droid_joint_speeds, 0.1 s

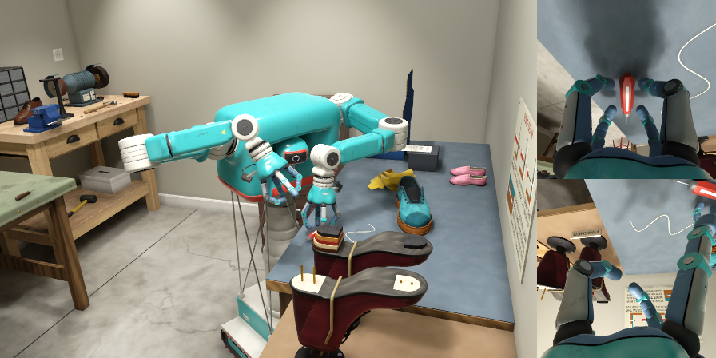R joints 68 89 -41 127 89 -70 -10, 460 -288 199, 51 24 -83, 23 89 40, 17, tips 0 -17 112, 95 0 110, 0 13 111, -96 0 108. L joints 92 10 -74 88 -99 79 154, 372 -120 30, 4 -17 -98, 53 84 -13, 47, tips 0 31 123, 30 0 123, 0 -30 123, -30 0 123. Torso joints 321. Base. Camera 1312 -922 668, -78 52 -36, 57 82 -6

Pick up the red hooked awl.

[0.00, 0.00, 0.00, 0.00, 0.00, 0.00, 0.00, 0.91, 0.000, 0.009, -0.015, 0.000, 0.000, 0.000, 0.000, -0.034, -0.020, 0.000, 0.000, 0.000, -0.05, -0.01, -0.05, -0.01, -0.05, -0.05, 0.00, 0.62, 0.000, 0.000, 0.000, 0.000, 0.000, 0.000, 0.000, 0.000, 0.000, 0.000, 0.000, 0.000, 0.000, 0.000, 0.000, 0.00]
